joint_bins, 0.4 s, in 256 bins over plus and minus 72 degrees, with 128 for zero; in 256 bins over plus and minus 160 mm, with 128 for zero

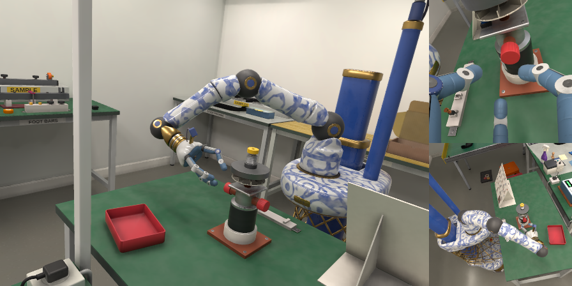R joints 42 63 9 66 37 105 -2, 494 -125 893, -15 92 -37, 68 -17 -72, 48, tips 0 -32 147, 28 16 147, -28 16 147. Torso joints 478. Base. Camera 1114 425 1225, -71 -65 -27, -70 71 12

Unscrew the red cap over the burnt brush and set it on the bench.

141 147 147 120 134 132 172 87 128 128 128 128 128 128 128 128 128 128 128 128 128
